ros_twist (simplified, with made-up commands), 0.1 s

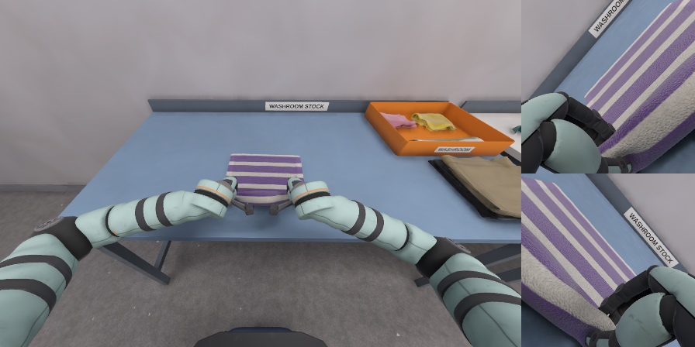R 521 -96 840, 16 0 -99, 99 -2 16, 10, tips 13 27 105, 17 51 106, 4 49 106. L 526 87 839, 17 -1 -99, -99 2 -17, 13, tips 14 -26 105, 18 -51 106, 4 -52 105. Base. Head 0 34. Camera 191 0 1296, 69 0 -72, 0 -100 0

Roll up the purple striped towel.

right_twist: {linear: {x: 0.030, y: 0.000, z: 0.018}, angular: {x: 0.05, y: 0.44, z: 0.00}}
right_gripper: {position: 0.006}
right_thumb: {thumb_x: 0.000, thumb_y: 0.000, thumb_z: 0.000}
right_index: {index_x: 0.000, index_y: 0.000, index_z: 0.000}
right_middle: {middle_x: 0.000, middle_y: 0.000, middle_z: 0.000}
left_twist: {linear: {x: 0.030, y: 0.001, z: 0.020}, angular: {x: 0.00, y: 0.43, z: 0.00}}
left_gripper: {position: 0.009}
left_thumb: {thumb_x: 0.000, thumb_y: 0.000, thumb_z: 0.000}
left_index: {index_x: 0.000, index_y: 0.000, index_z: 0.000}
left_middle: {middle_x: 0.000, middle_y: 0.000, middle_z: 0.000}
cmd_vel: {linear: {x: 0.000, y: 0.000}, angular: {z: 0.00}}
head: {pan: 0.00, tilt: 0.00}
